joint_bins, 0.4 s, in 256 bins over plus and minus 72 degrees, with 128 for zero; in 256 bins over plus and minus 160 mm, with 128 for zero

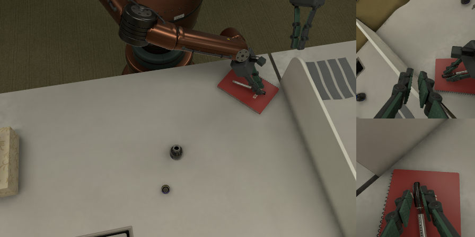R joints 113 10 -96 75 -95 40 37, 538 327 37, 29 48 -83, 87 -50 1, 23. L joints 118 119 -92 116 -75 62 -42, 544 401 295, 60 -16 -79, -75 -46 -47, 14. Torso joints 245. Camera 1187 -152 1138, -46 11 -88, 19 98 2

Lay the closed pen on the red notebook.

128 128 128 128 128 128 128 50 128 128 128 128 128 128 128 50 128
